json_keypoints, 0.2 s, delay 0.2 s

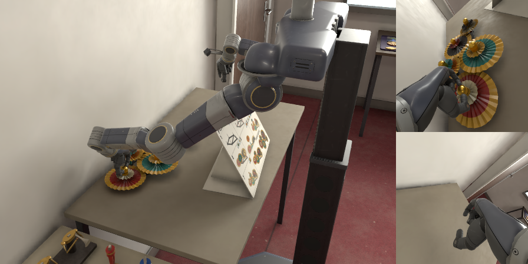R 438 -479 1001, -1 1 -100, 53 -85 -1, 22, tips 17 21 106, 17 73 107, 7 43 74, -10 40 66, -21 39 60. L 591 153 850, -1 0 -100, -16 99 0, 12, tips 18 -28 106, 17 -66 107, 7 -45 63, -10 -43 55, -22 -42 50. Base. Camera -148 1166 1735, 34 -79 -50, -92 -40 0
{"right": {"points": [438.7, -480.5, 1120.8, 426.5, -461.5, 1001.1, 449.0, -497.2, 1000.5], "thumb": [16.5, 20.9, 106.3], "index": [17.1, 73.0, 107.4], "middle": [6.6, 43.2, 73.7], "ring": [-9.6, 40.4, 66.1], "little": [-21.4, 38.8, 59.8]}, "left": {"points": [591.7, 152.9, 970.0, 588.3, 168.8, 850.0, 593.6, 136.8, 850.0], "thumb": [18.1, -28.1, 106.5], "index": [17.4, -65.8, 107.2], "middle": [6.6, -45.3, 62.7], "ring": [-10.3, -42.9, 55.5], "little": [-22.0, -42.1, 50.5]}, "base": [0.0, 0.0, 0.000]}

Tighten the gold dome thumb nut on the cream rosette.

{"right": {"points": [438.8, -480.4, 1120.8, 426.7, -461.5, 1001.1, 449.1, -497.1, 1000.5], "thumb": [16.6, 20.9, 106.3], "index": [17.1, 72.8, 107.4], "middle": [6.6, 43.8, 73.1], "ring": [-9.7, 40.5, 65.6], "little": [-21.2, 38.8, 59.9]}, "left": {"points": [591.8, 154.7, 968.9, 578.4, 169.8, 849.1, 602.9, 140.3, 848.8], "thumb": [17.6, -24.6, 106.4], "index": [17.4, -70.0, 107.2], "middle": [6.6, -44.9, 64.0], "ring": [-10.2, -42.1, 56.3], "little": [-21.6, -42.1, 50.5]}, "base": [0.0, -0.1, 0.000]}
